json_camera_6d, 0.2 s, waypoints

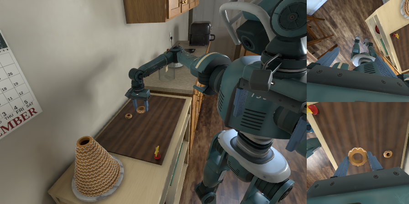R -69 37 971, 9 84 53, -94 -11 33, 55. L 228 49 353, 7 85 53, -43 -45 78, 110. Base. Camera 715, -7 -85 -53
{"right": {"position": [-0.069, 0.037, 0.971], "rotation": [-0.331, 0.525, -0.784, -0.939, -0.106, 0.326], "gripper": 0.055}, "left": {"position": [0.228, 0.049, 0.353], "rotation": [-0.900, 0.284, -0.331, -0.430, -0.452, 0.782], "gripper": 0.110}, "base": [0.000, 0.000, 0.000]}

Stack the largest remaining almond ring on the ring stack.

{"right": {"position": [-0.100, 0.048, 0.926], "rotation": [-0.331, 0.523, -0.785, -0.940, -0.107, 0.325], "gripper": 0.051}, "left": {"position": [0.228, 0.049, 0.352], "rotation": [-0.900, 0.284, -0.331, -0.430, -0.452, 0.781], "gripper": 0.110}, "base": [0.000, 0.000, 0.000]}
